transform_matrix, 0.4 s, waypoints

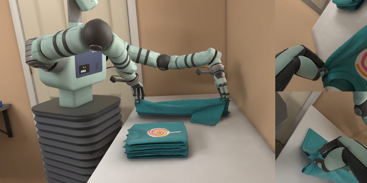R 296 87 99, 0 -1 -100, 2 100 -1, 0, tips 15 36 103, 21 48 105, 3 49 105. L 660 211 99, 16 5 -99, -48 88 -3, 0, tips 13 -35 103, 15 -48 105, 4 -47 104. Base. Camera 821 -804 391, -49 84 -23, 87 49 -9
right matrix: -1.000 0.022 -0.004 0.296 0.022 1.000 -0.006 0.087 0.004 -0.006 -1.000 0.099; gripper: 0.000; thumb: 0.015 0.036 0.103; index: 0.021 0.048 0.105; middle: 0.003 0.049 0.105
left matrix: -0.864 -0.477 0.161 0.660 -0.475 0.878 0.053 0.211 -0.166 -0.031 -0.986 0.099; gripper: 0.000; thumb: 0.013 -0.035 0.103; index: 0.015 -0.048 0.105; middle: 0.004 -0.047 0.104
base: 0.000 0.000 0.000

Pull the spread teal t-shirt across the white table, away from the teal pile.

right matrix: -0.952 0.304 -0.025 0.319 0.301 0.950 0.083 0.019 0.049 0.072 -0.996 0.237; thumb: 0.016 0.062 0.089; index: 0.017 0.029 0.096; middle: 0.004 0.039 0.100
left matrix: -0.796 -0.537 0.279 0.683 -0.533 0.841 0.095 0.142 -0.285 -0.073 -0.956 0.238; thumb: 0.017 -0.062 0.089; index: 0.017 -0.028 0.096; middle: 0.004 -0.039 0.101
